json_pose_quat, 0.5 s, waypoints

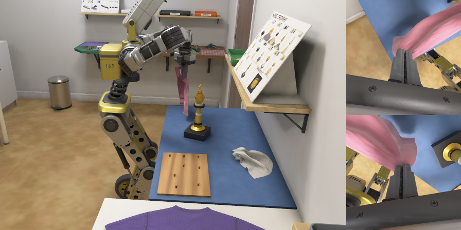R 324 -101 266, 0 1 -100, 72 -69 -1, 2. L 326 64 270, 24 -24 -94, -70 -72 1, 1. Base. Camera 204 -1715 751, 4 91 -41, 100 -3 2
{"right": {"position": [0.324, -0.101, 0.266], "rotation": [0.005, -0.920, -0.391, -0.002], "gripper": 0.002}, "left": {"position": [0.326, 0.064, 0.270], "rotation": [0.068, 0.912, -0.370, 0.162], "gripper": 0.001}, "base": [0.000, 0.000, 0.000]}

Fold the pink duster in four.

{"right": {"position": [0.325, -0.103, 0.265], "rotation": [0.000, -0.920, -0.392, 0.000], "gripper": 0.000}, "left": {"position": [0.326, 0.066, 0.268], "rotation": [0.067, 0.913, -0.368, 0.160], "gripper": 0.000}, "base": [0.000, 0.000, 0.001]}
